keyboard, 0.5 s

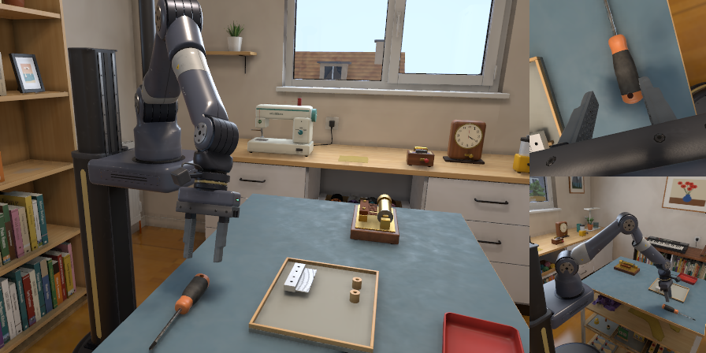R -110 337 701, -8 94 -33, -96 1 28, 50. Base. Camera 422, 0 26 97, 100 -2 0

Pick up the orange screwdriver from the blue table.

> a8 f29 w4 q1 x6
